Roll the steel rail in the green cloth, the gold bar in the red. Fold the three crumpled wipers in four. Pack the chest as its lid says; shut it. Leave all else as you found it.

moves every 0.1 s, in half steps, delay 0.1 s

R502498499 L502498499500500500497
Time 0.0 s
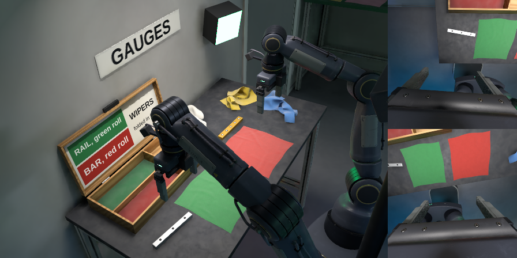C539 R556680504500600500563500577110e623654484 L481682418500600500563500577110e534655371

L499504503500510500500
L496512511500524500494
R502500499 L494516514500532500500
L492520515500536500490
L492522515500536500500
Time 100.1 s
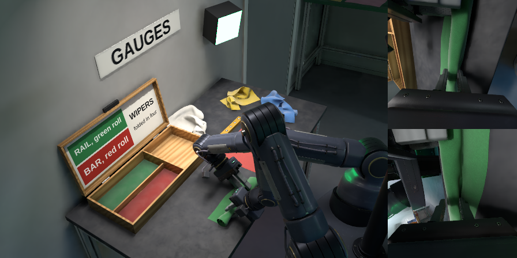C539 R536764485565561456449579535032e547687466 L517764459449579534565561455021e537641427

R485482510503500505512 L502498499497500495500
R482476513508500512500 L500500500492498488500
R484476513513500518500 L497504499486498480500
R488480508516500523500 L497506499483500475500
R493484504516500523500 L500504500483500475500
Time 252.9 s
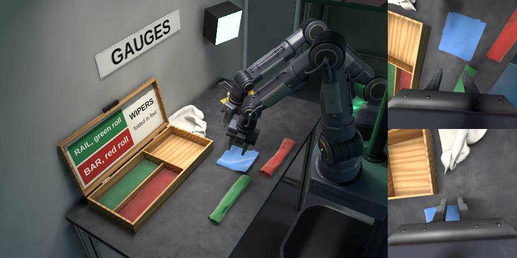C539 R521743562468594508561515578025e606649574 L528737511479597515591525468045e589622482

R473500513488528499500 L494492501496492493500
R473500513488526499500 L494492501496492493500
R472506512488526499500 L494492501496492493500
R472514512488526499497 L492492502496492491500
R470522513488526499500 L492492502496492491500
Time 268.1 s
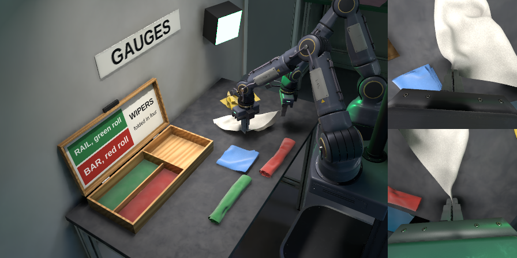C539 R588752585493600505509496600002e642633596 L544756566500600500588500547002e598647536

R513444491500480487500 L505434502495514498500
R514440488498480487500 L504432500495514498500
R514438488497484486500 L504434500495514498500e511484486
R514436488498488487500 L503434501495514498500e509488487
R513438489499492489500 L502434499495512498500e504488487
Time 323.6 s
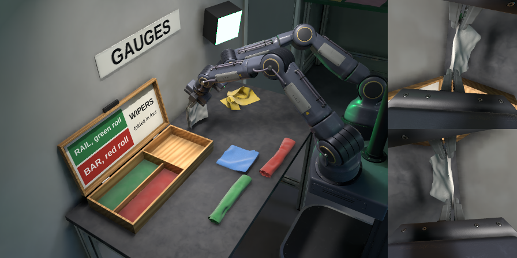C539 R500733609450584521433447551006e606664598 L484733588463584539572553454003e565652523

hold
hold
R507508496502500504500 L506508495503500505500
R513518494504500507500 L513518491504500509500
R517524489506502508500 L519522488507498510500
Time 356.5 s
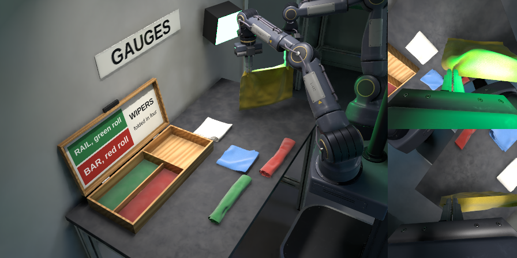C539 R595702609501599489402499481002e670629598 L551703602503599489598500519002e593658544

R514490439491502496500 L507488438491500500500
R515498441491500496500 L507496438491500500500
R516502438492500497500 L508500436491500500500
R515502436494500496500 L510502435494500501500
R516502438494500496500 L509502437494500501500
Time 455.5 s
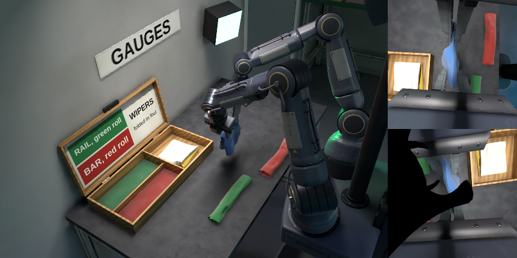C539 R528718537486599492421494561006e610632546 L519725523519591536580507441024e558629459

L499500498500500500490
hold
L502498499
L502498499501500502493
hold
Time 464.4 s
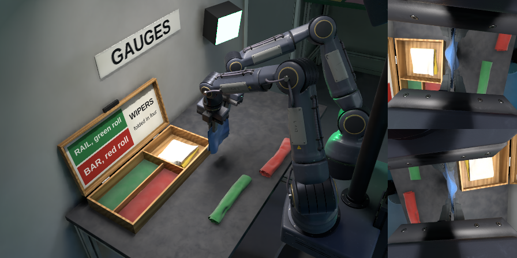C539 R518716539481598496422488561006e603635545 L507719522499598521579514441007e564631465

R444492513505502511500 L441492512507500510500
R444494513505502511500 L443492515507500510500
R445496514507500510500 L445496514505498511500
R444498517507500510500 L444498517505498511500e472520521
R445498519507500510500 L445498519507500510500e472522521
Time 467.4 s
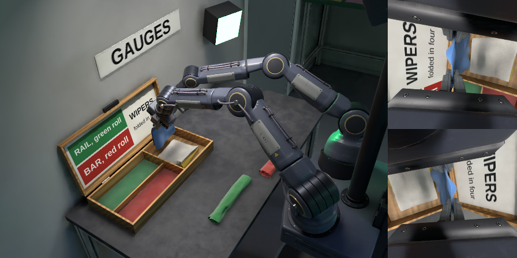C539 R461727563451586517433451556005e567665542 L449729547467585541571551451006e532659481

hold
hold
hold
hold
hold
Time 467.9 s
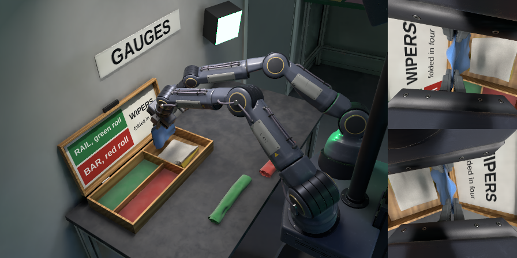C539 R461727563451586517433451556005e567664543 L449729547467585541571551451006e532659481

hold
hold
hold
hold
hold
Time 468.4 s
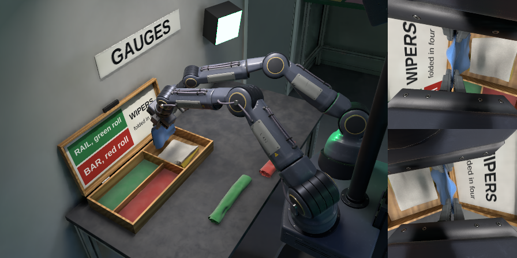C539 R461727563451586517433451556005e567664543 L449729547467585541571551451006e532659481

R501502497496496504500 L502498495495496503500
R499504494490494507500 L501498493489494505500
R500508496488492508500 L504500491488492508500
R501512493491492509500 L505504488490492507500
R506520490495496507500 L510512488494496505500
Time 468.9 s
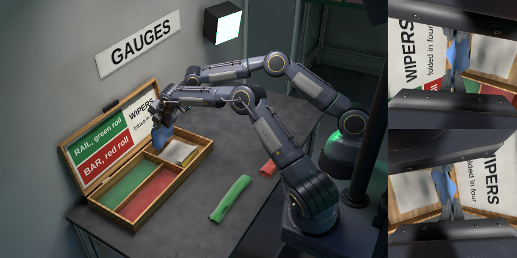C539 R461728562447584510433452556005e569665546 L449729546463586535571550450006e535660484

R512526487498498505500 L513520487496498504500
R518532487500498504500 L517528485498498505500
R520534486500498504500 L521532483503498505500e520496508
R521532485502500504500 L522532482
R525530483503502505500 L524530481502500504500
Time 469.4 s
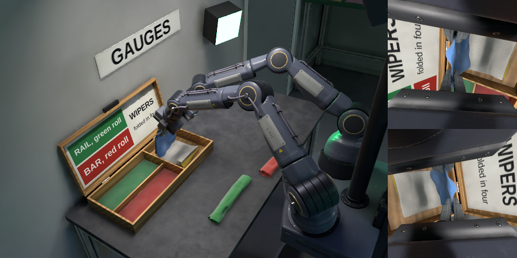C539 R464737559443582506434449556005e572664549 L453737542458585531570552451006e541658486

R526526480 L527528482502500504500
R528526479 L527526482
R528526479 L529526481
R530526480 L530526479
R530524480 L530524479
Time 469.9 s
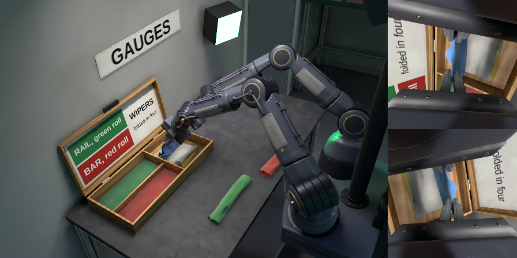C539 R471744554441580508436447556005e574659548 L460744537457584532569554452006e544655485

R530522479499500498500 L530522479499500498500
R530522479 L530520480
R530520480499500498500 L530520480499500498500
R530518480498498496500 L530520480498500496500
R530516480498498496500 L529516481496500497500
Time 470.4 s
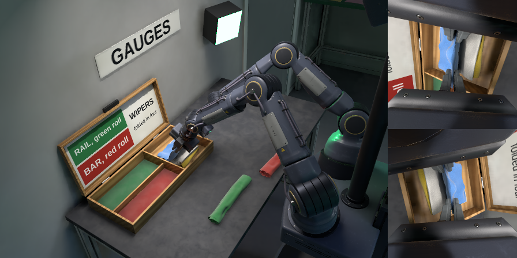C539 R479751549442581507435449556005e575655544 L468751532458585532570553451006e546652483

R529516481498500496500 L528514479496500497500
R528516479497500495500 L528514479498500496500
R524512481 L525512483498500496500
R521510485498500496500 L521510485498500496500
R513504491 L513504491
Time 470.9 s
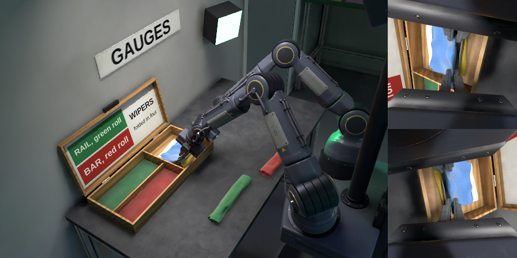C539 R486755544445583505433452556005e576653542 L475755527460587529571549450006e547649482

hold
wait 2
R500500500 L500500500
R499502503 L498500501
R497504504 L497502504
R496502504 L496502504
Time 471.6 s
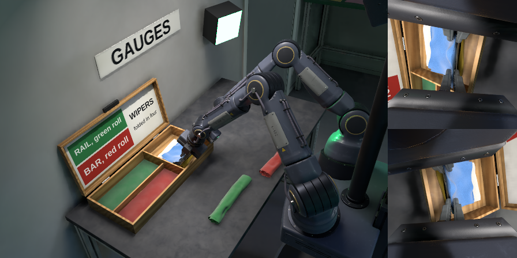C539 R486756544445584505433453557005e576653542 L475756527461587529572549450006e547649481

R496502502 L495502503
R496502502 L496502502
hold
hold
hold
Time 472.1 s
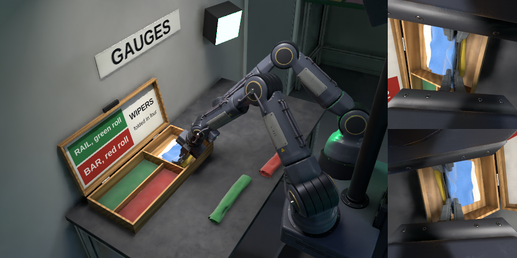C539 R485757545446584505433453557005e575654543 L474757528461587529572549450006e546651482

R502498499500500500508 L502498499500500500507
hold
hold
hold
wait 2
R501498497500500500506 L501498497500500500506
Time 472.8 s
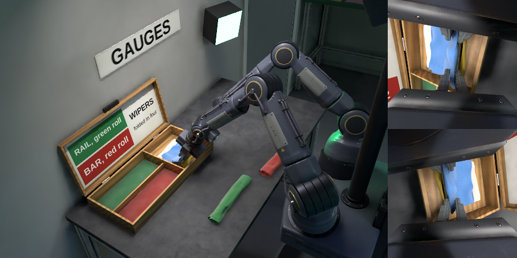C539 R485757545446584505432453557014e575654543 L474757528461587529572549450013e546651482

R503496496
R504494496 L504494496
R508490494 L508490494e511496504
R512486492 L512484492
R515480490 L515480490
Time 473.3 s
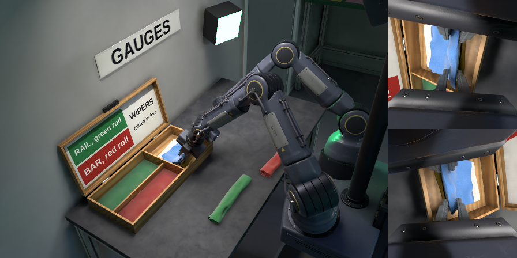C539 R486756544446584505432453557020e576653543 L475756528461587529572548450019e547650482

R517474489 L517474489
R519468488 L516468487
R517466489500500500504 L517464489500500500504
R516462487 L516462487
R514458488500500500508 L514458488500500500508
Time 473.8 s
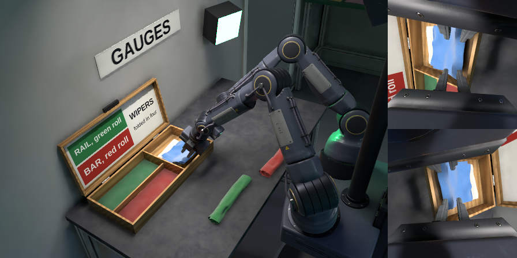C539 R490750542446584505433453557020e580647541 L478750525461587529572549450019e552644479

R513458489 L513458491
R510466493 L510466493
R506484495 L506484495
hold
hold
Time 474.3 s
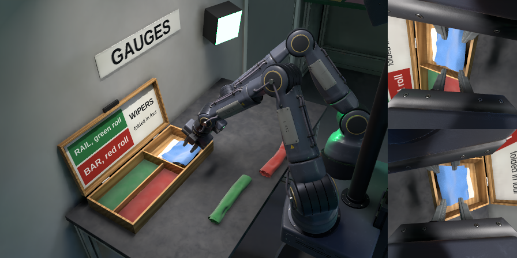C539 R493740540446584505433453557028e586642540 L482740523461587529572548450027e557639475

hold
hold
R502498499
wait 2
R527496500503500492504 L524498499499502494504
R553496503504502485509 L548496498498502487509
R572494502504502482500 L565494496499502485500
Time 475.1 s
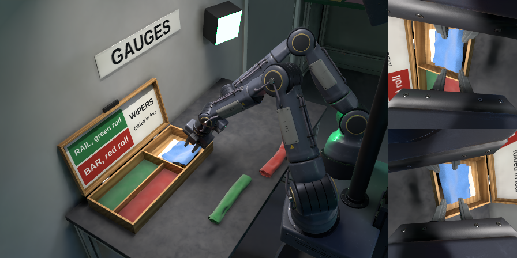C539 R494740540448585505431454557028e587641540 L483740523463588529572547450027e558639475

R581496502504502480506 L572496497500504482514e522486487
R584496503503502479500 L580498498499504480500
R587498504501502479504 L582498499496502482505
R591498504497500481500 L585500500495502485500
R592498505496500484504 L585500500495502485504
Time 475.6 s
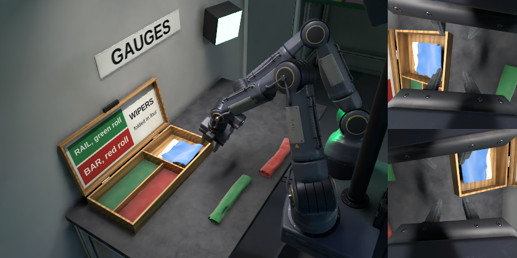C539 R518739541465593508425467557046e597635540 L505740523479594528578533447046e565635471

R591500508495500485500 L588500505493502486500
R597504510493500486505 L596502508491502487504e552500505
R601506514492500488500 L601506514492502488500e558506509
R606508516490500489503 L604508515492502488504
R606510514489500487500 L606510514491502487500
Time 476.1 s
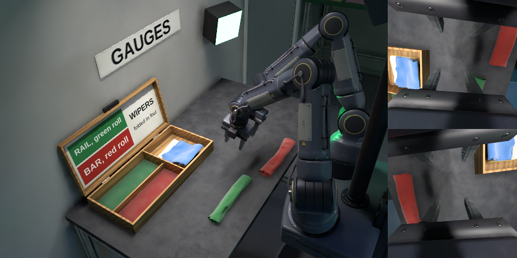C539 R544740544477597502422480559058e613630543 L530741525491597522580520444058e578634471

R603512513491500487504 L603510513491502487503
R596514508492498488500 L597514512492502488500
R587514504493498490500 L590514506493502490500e543512505
R576516496495500489500 L577516497494500492500
R564518488496500491503 L562518489496500491504
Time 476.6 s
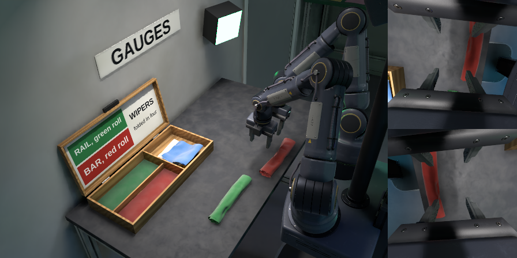C539 R568744547486599495420491559062e629628544 L554744528501599514581508442061e590636472

R548524480496500493500 L548524480496502493500
R539530476496500493500 L541532475497502495500
R532536475497500495500 L532536475497500495500
R525536479496500497500 L525536479
R515524486 L515522486499500498500e505508511
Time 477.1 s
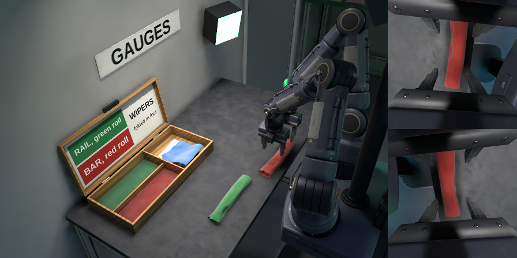C539 R581752542492599491419499559065e630629545 L567752523507599510581501441065e593637472

Le507506505
hold
hold
hold
L499500498
hold
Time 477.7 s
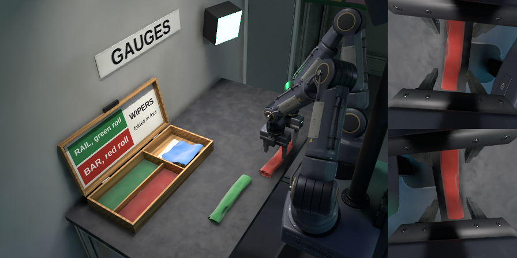C539 R582754541492599490419500559065e628629546 L569754522507599510581500441065e594638473

R498500496
L501498497
hold
hold
R501508497 L501508497
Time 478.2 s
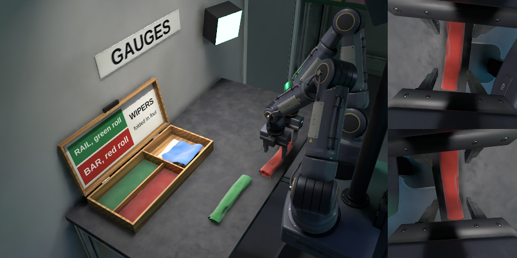C539 R582755541492599490419500559065e627630546 L569755522507599510581500441065e594638473

R501518497 L501520497
R499526498 L499526498
R499528498502498499500 L501528497500498500497
R501528497 L501528497
R501526497500500500497 L501526497
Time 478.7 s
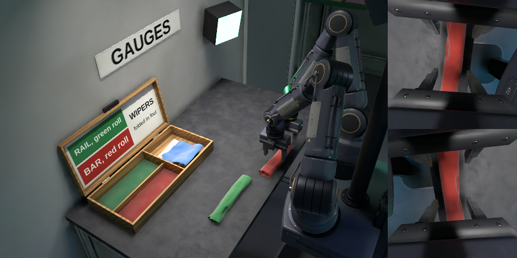C539 R582760541493599490419500559065e621632549 L569760523507599510581500441065e593640477

R501526497 L501526497
R502524499500500500495 L501526497
R501522497 L501524497
R499518498 L499518498
R499510498 L501510497500500500497
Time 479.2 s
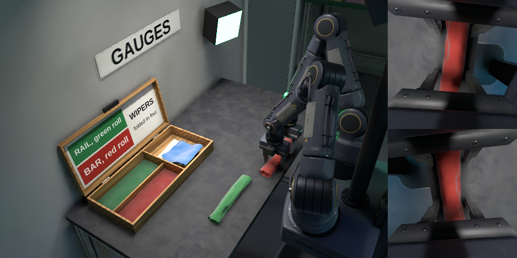C539 R582767541493599490419500559060e613636553 L569767522507599510581500442062e590644481

hold
L502498499
hold
hold
hold
hold
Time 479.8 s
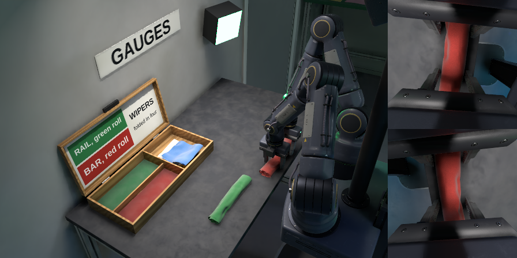C539 R582768541493599490419500559060e612636553 L569769523507599510581500442059e590645482

R501498497500500500490 L499498498500500500491
hold
hold
hold
L501500497502500499497
hold
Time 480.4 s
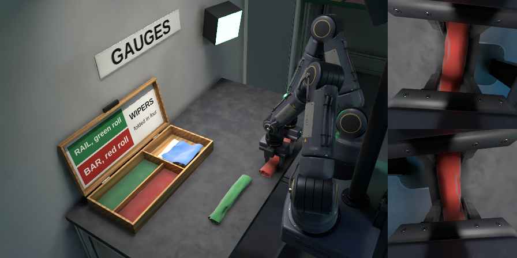C539 R582768541493599489419500559050e612636553 L569769523507599510581500442047e590645482

L501498497500500500500
Le512504501
R501500497503500501492 L501498497500500500493
hold
R501498497500500500500
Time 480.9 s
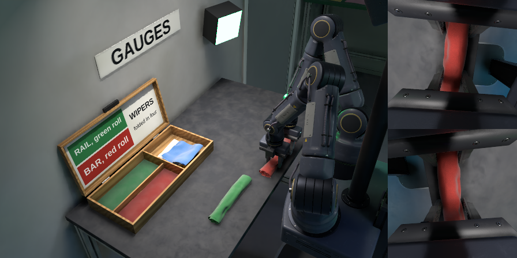C539 R582769541493599490419500559050e611636553 L569768522507599510581500442040e590645482

hold
hold
hold
R499498498500500500490 L499500498500500500492
R499498498500500500490
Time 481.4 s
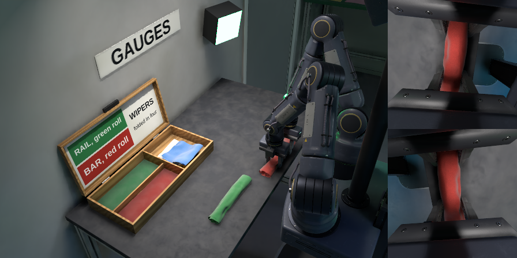C539 R582768541493599490419500559035e611636553 L569768522507599510581500442040e590645482

hold
hold
hold
hold
R501500497500500500492 L501498497500500500492
hold
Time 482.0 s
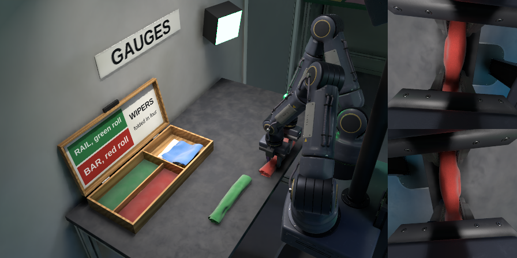C539 R582768541493599490419500559032e612636553 L569769522507599510581500442029e590645482

hold
hold
hold
hold
R501498497500500500490 L502500499501500502490
R501498497500500500490
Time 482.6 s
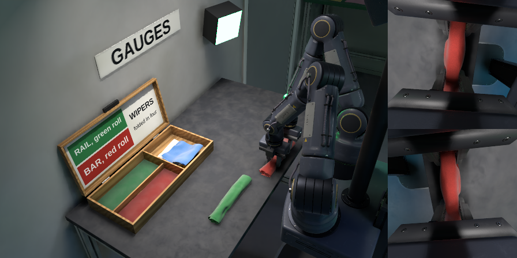C539 R582768541493599490419500559029e612636553 L569769522508599510581499442029e590645482

R499500498500500500490 L501498497
hold
hold
R501498497
hold
hold
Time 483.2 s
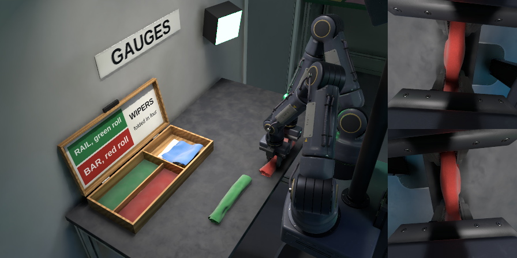C539 R582768541493599490419500558028e612636553 L569769522507599510581500442029e591645482

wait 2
R499492498 L500492500
R499484498 L500484500
R499478498 L502478499
R501476497 L501476497
R499474498 L499474498
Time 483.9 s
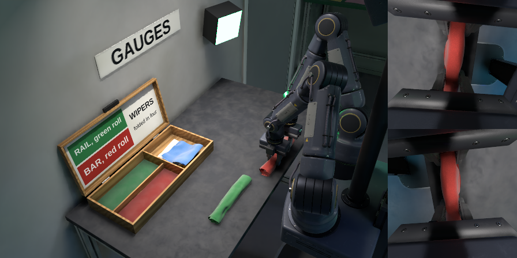C539 R582765541493599490419500558028e615635552 L569765523507599510581500442029e591644480

R499474498 L499474498
R499474498 L500474500
R499474498 L499476498
R499476498 L499476498
R499482498 L499480498
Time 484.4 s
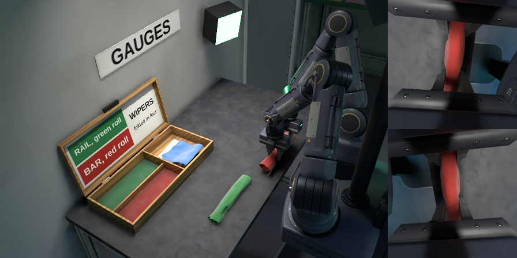C539 R582759541493599490419500558028e622632549 L568759523507599510581500442029e593640477

R499488498
L502496499
hold
L501498497
hold
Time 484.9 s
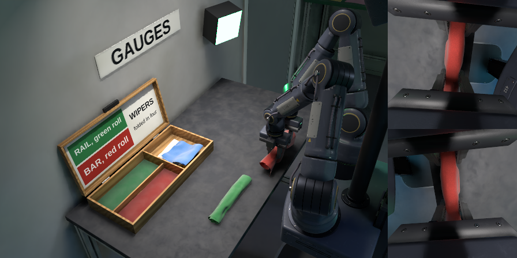C539 R582757542493599490419500558028e625631548 L568757523507599510581500442029e593639475

hold
hold
R484484495 L485484496
R465468493 L466468495e486488489
R451460491 L453460492e479484486
R445460489 L448460490e475484486
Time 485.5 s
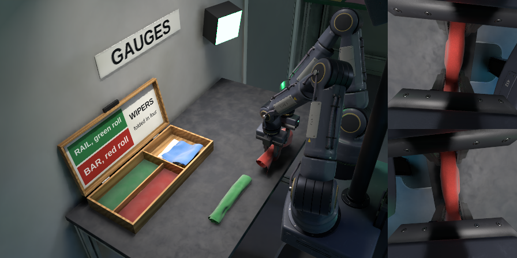C539 R578754541493599490419500558028e625630547 L565754522507599510581500442029e592638474

R443462488 L443462488e471486487
R442470487 L443470488e469490491
R439478486 L442478487e465494497
R436484485 L438486484e464496500
R436490483 L437490482e461498502
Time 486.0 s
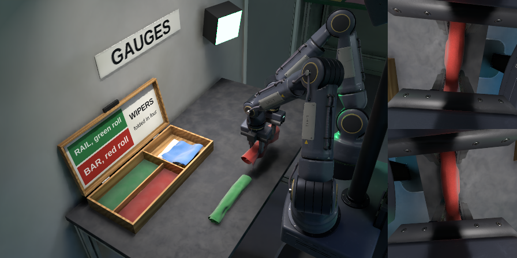C539 R561745538493599490419500558028e620630546 L548745520507599510581500442029e584634471

R435492481 L436490480e458500501
R431490479 L434490479e458500501
R428490478 L430492477e456502502
R426492477 L428492476502500499500e452502502
R428492476 L430492477
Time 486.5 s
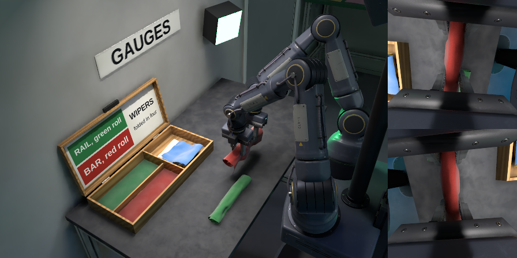C539 R544743534493599490419500558028e607634546 L531743515507599510581500442029e573634471

R428492476501500502500 L430494477
R429494475 L432494476
R429494475 L431494474
R432494476 L432496476500500500500
R437496478 L437496478e462514504
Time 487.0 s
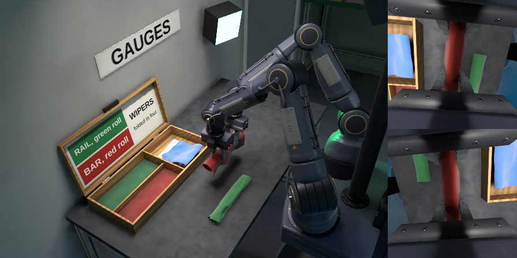C539 R523742527493599490418500558028e593639544 L510742508507599510582500442029e560635470

R440496479500500500500 L440496479
R445496479 L446498478
R453498481 L454498480
R471498487 L471498487
R491498496
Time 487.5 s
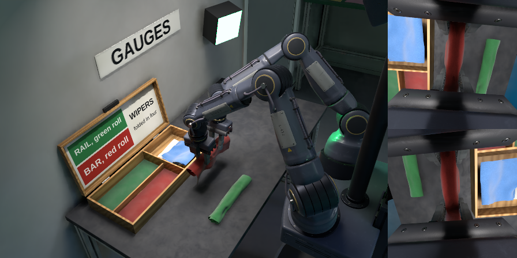C539 R508741522493599490418500558028e581646540 L495742503508599510582500442029e550638470

hold
hold
L502498499
hold
hold
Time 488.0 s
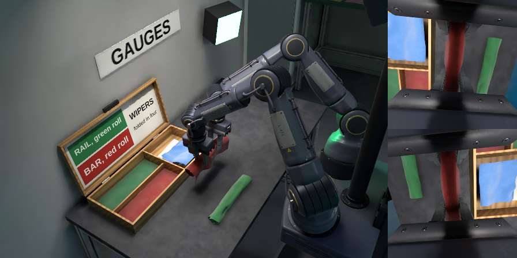C539 R508741522493599490418500558028e580646539 L495742503507599510582500442029e549638470

R503498501
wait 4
B500501500
B500503500
B501504500
B501505500
B501506500
